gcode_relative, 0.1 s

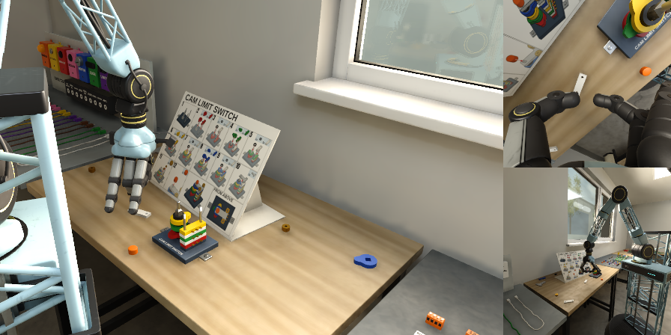R 419 -309 91, -1 0 -100, -86 51 0, 21, tips 0 -24 157, 30 124 158, 0 20 160, -30 119 162. Camera -610 -166 636, 83 -37 -43, -39 -92 3

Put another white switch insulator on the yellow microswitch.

G91 G1 X10.5 Y5.1 Z-10.6 A-0.1 B0.0 C-4.5 S21.1
